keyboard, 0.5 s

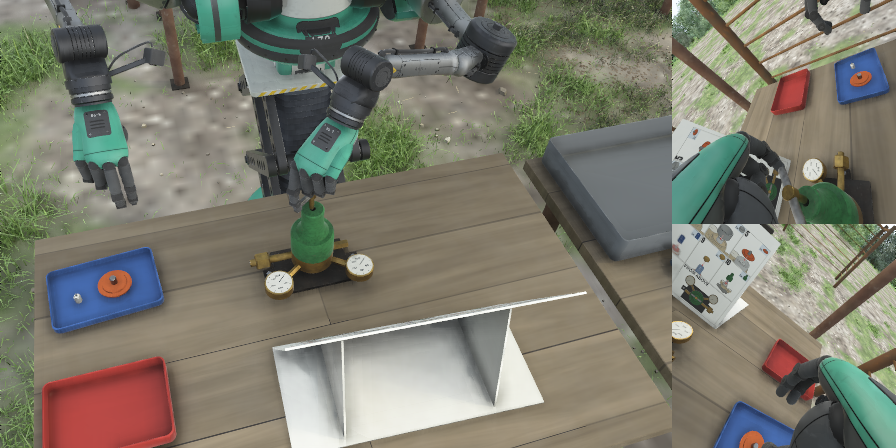R -307 749 702, 0 100 0, 29 0 -96, 48, tips 15 15 124, 24 79 125, 6 79 125, -10 40 66, -21 39 60. L -8 770 717, 0 100 0, 62 0 78, 42, tips 16 -8 125, 14 -86 125, 6 -45 63, -10 -43 56, -22 -42 51. Base. Camera 982, 3 76 64, 100 -4 0

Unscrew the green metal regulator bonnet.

R> x1 L> d14 r20 w4 e1 x15
